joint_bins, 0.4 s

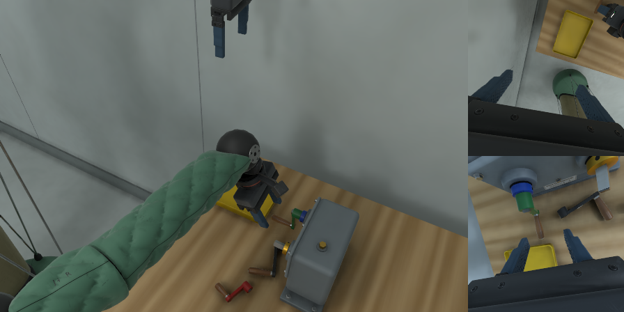R joints 66 -1 -90 78 -133 74 -90, 768 315 89, 35 15 -93, -7 -98 -18, 60. L joints 134 -15 132 123 61 49 99, 574 513 385, 0 0 -100, 0 -100 0, 110. Torso joints 812. Camera 915 -226 821, -29 65 -71, 91 42 1

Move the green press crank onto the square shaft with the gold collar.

120 115 125 97 124 112 117 74 128 127 128 129 128 128 128 255 128
